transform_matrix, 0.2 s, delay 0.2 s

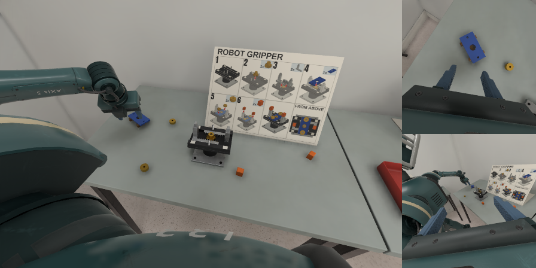R 280 -302 363, 17 97 -19, 98 -18 -5, 110. L 373 521 91, 32 28 -90, 64 -77 -1, 58. Base. Head 33 45. Camera 98 44 485, 60 38 -70, 54 -84 0
right matrix: 0.082 0.982 0.168 0.280 0.176 -0.180 0.968 -0.302 0.981 -0.050 -0.188 0.363; gripper: 0.110
left matrix: 0.697 0.641 0.321 0.373 0.575 -0.768 0.282 0.521 0.427 -0.012 -0.904 0.091; gripper: 0.058
base: 0.000 0.000 0.000
head: 0.571 0.781

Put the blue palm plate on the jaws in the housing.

left matrix: 0.490 0.843 0.223 0.390 0.759 -0.539 0.366 0.543 0.429 -0.010 -0.903 0.072; gripper: 0.062
